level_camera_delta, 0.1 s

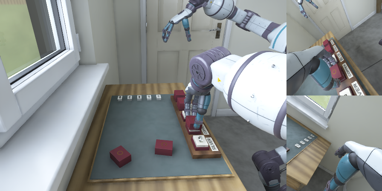R 200 187 1143, 0 100 0, -100 0 -5, 119, tips 21 -14 152, 30 130 154, 6 130 155. L 178 372 567, -5 100 -5, 3 -5 -100, 50, tips 21 -23 153, 33 -93 154, 8 -93 154. Base. Camera 452, -1 44 90, 100 1 0

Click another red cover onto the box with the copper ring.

R500500500t500500500i500500500 L500506500505500495485t503467492i499517496m500516495 B500500500
